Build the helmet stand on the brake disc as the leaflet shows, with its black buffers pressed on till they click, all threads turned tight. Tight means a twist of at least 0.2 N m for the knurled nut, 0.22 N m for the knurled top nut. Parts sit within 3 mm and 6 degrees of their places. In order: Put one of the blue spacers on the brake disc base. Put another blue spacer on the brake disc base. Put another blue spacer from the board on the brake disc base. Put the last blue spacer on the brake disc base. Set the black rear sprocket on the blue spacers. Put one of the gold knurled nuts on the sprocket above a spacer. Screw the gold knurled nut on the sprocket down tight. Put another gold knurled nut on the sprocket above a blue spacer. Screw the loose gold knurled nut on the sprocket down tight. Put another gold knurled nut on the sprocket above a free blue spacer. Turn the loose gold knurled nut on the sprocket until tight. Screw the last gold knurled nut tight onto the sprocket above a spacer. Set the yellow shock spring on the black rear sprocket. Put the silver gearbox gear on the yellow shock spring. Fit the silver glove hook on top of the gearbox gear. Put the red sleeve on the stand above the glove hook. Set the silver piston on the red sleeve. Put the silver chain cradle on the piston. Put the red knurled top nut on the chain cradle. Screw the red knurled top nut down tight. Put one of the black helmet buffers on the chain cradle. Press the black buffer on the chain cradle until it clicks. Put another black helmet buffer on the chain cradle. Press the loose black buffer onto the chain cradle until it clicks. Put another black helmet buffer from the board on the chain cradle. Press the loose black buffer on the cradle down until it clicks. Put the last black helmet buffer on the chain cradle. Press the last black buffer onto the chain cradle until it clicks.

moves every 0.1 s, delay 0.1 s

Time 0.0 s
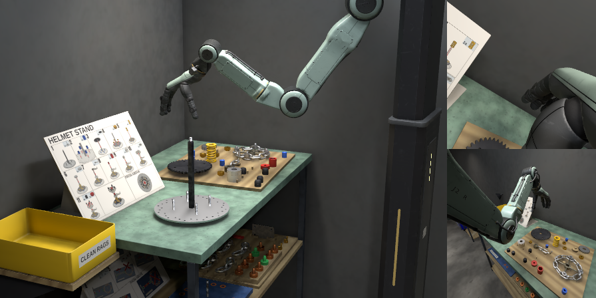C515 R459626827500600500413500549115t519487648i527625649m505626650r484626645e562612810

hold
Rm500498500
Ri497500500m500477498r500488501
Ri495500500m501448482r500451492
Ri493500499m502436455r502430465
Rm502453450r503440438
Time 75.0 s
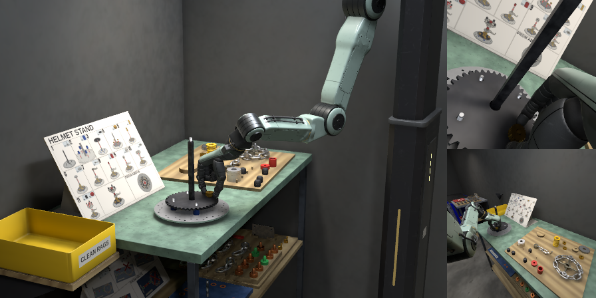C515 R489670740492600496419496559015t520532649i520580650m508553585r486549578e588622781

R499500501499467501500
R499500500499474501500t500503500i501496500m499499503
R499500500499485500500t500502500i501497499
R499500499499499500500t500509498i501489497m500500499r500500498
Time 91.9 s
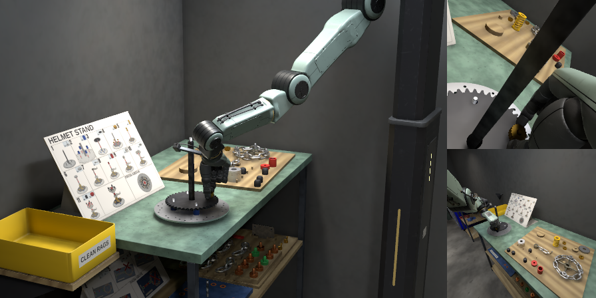C515 R489671740493600506527496596012t519535648i521577650m508554575r487551567e553589755

R501500501500480500500t500499500
R501500501501476501500
R500500501500471501500
R500501501500468500500
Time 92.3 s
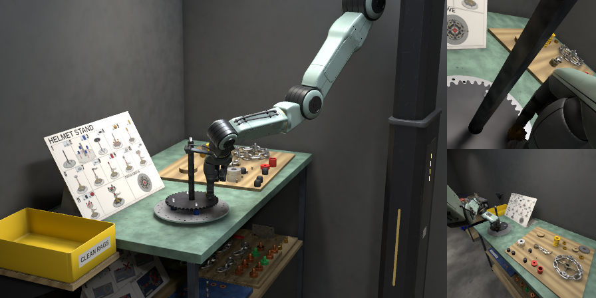C515 R489671740491600503494496600013t520534648i521578650m508554575r487551567e564603761

R500500501500465500500
R500500501500463501500
R500500501500462501500
R500501501500461501500
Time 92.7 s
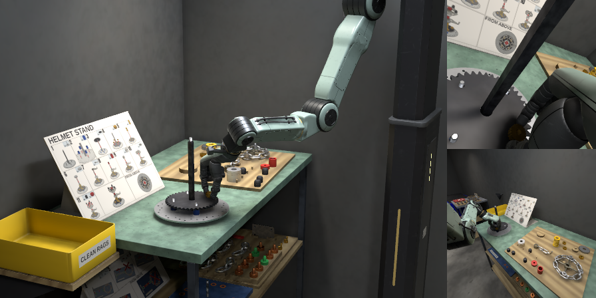C515 R489671740492600499444496583013t520534648i521578650m508554575r487551567e579616772

R500500501499461501500
R499500501499462501500
R499500500499465501500
R499500500499468501500t500499500m500499504r500499503
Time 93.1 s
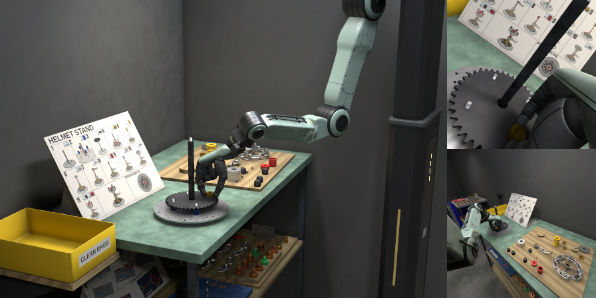C515 R489671741494600494408496538013t520534648i521578650m508554575r487551567e591624785

R499500500499476501500t499503500i500497500m500498514r500497513
R500500500499487500500t500503499i501496499r500497512
R500500500499502500500t501513497i502487496m500500506r500499506
R500501500500519500500t502521494i504479493m500500497r500501497
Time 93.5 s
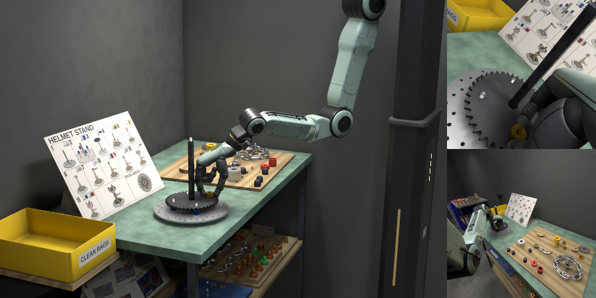C515 R489671741495600492401496511010t520535648i521577650m508552588r487548578e595626791

R501500499500529500500t502523493i504477492r500500496
R501500499500534500500m500500496r500500497
R501500499500536500500t504522493i502477492m500500496r500500497
R501500499500537500500t506522493m500500496r500500497
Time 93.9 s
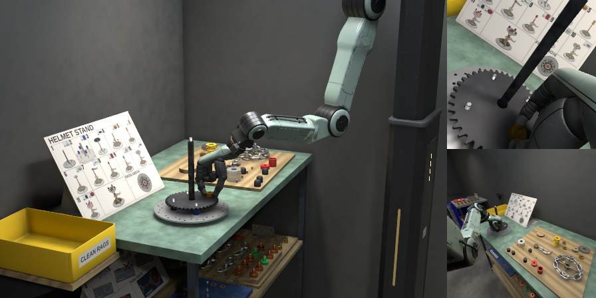C515 R489671740492600494415496552007t517537648i523575649m508552583r487548574e591624785

R501500500501539499500i502478492m500500496r500501497
R501500499501540499500t506521493i504480493m500500496r500501497
R500500499501539499500t504520494i503481494r500501497
R500500499500536499500t504519494i503482494m500501498r500501497
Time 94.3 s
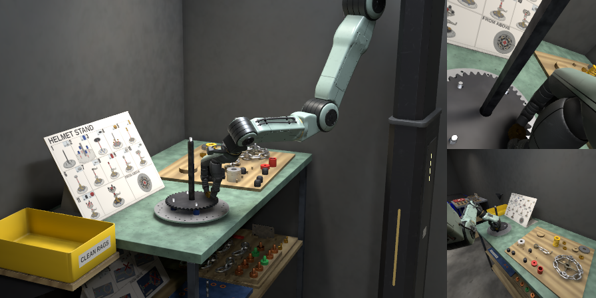C515 R489671740490599500458496591008t519537648i521575650m509552578r487550570e579616772

R500500499500533500500t504518495m500501498r500501498
R500499500500530499500t504517495i502483495m500502499r500502499
R500500500500525499500t504516495i502484495m500501499
R500500500500521499500
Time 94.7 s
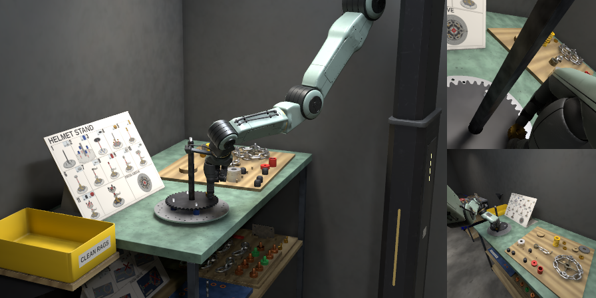C515 R489671740491600504505496600009t519537648i521575650m509554576r487551568e565603761

R500500500500520499500t503515496i502485496
R500500500500515500500i502486496
R500500501500507500500
Rt503515496
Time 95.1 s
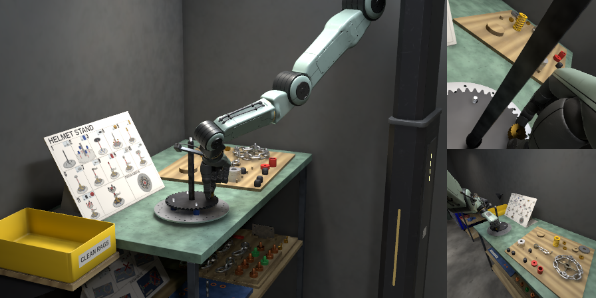C515 R489671740492599507530496595009t520536648i521575650m509554576r487552568e554590755

Rt503514496i502488496
Rt503512497i501489497
R500500500500501500500t502506499i501495499
R501500500500503500500t500501500i500500501
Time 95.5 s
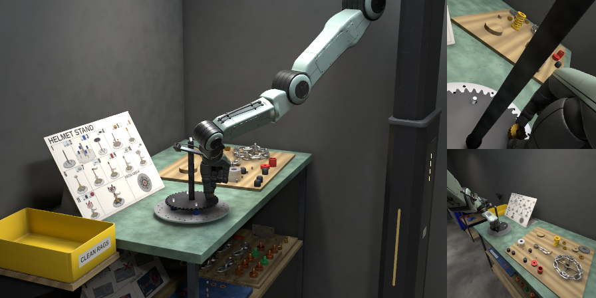C515 R489671740493600507530496595010t520536648i521575650m509554576r487552568e553589755

R500500500500498500500t500499500i500501500
R500500501500489500500
R500500501500482500500i500501499
R501500501500480500500t500499500
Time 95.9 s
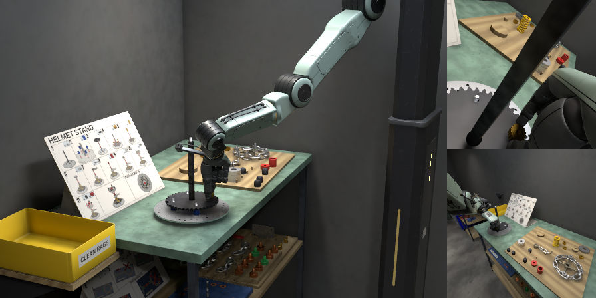C515 R489671740492600506522496598012t520534648i521577650m509554576r487552568e555592756

R501500501500477500500i500501500
R500500501500473500500
R500500501500470501500
R500500501500466501500m500499503r500499503
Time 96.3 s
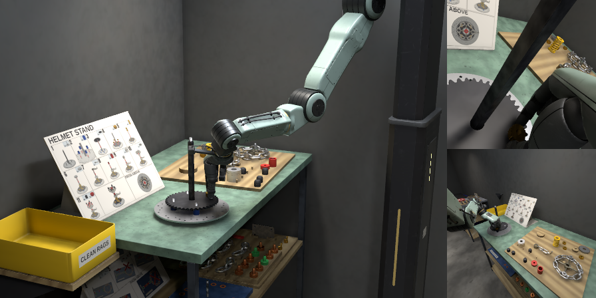C515 R489671740492600502484496599014t520534648i521578650m509554576r487552568e567606763

R500500501500463501500i500501500m500499506r500498505
R500500501500462501500m500499506r500498505
R500500501500461501500m500499506r500499504
R500500501499461500500t500499500m499500506r500499505
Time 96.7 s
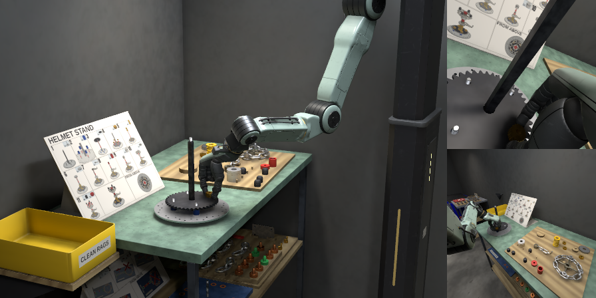C515 R489671740491600498434496575014t520534648i521579650m509553581r487550573e582618775

R499501501499462500500m499500506r500499505
R499501500499465501500m500500503r500499504
R499500500499467501500m500500503r500500503
R499500500499474501500t500503500i500497500r500500502
